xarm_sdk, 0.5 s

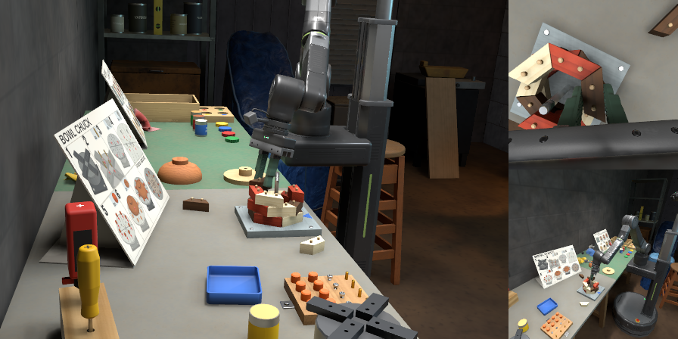R 345 559 99, 22 13 -97, 50 -86 0, 25. Base. Camera 659 1884 527, -21 -94 -28, -98 20 5
arm.set_servo_cartesian([344.6, 558.6, 99.4, 179.9, -14.7, 30.3])
arm.set_gripper_position(193)
base.move(0.0, 0.0, 0.0)

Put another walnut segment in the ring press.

arm.set_servo_cartesian([344.0, 558.8, 86.2, 179.9, -14.7, 30.3])
arm.set_gripper_position(0)
